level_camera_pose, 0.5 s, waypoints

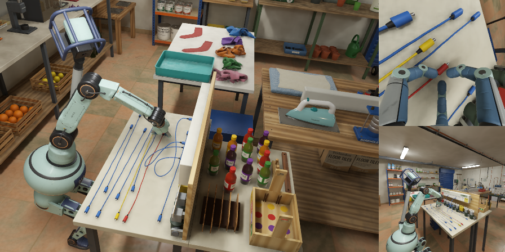R -62 1141 1444, 12 83 54, 94 -28 21, 21, tips 0 -18 132, 16 9 133, -16 9 133. Base. Camera 1165, 5 60 80, 100 -8 0
R484785611512583554594472521021t500500500i500500500m500500500 B500500500

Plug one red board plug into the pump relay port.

R485790612513583554594472521021m499500499
